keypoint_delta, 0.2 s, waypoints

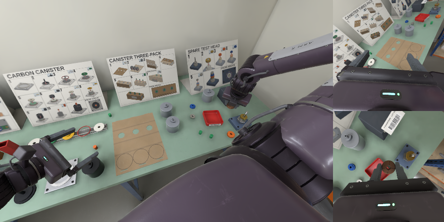R 343 511 481, 22 92 34, 84 0 -54, 39. L -286 415 210, 42 45 79, 74 34 -58, 110. Base. Camera 653, 0 76 65, 100 0 0

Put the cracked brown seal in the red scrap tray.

R460520509506500495491501508 L500500500500500500500500500
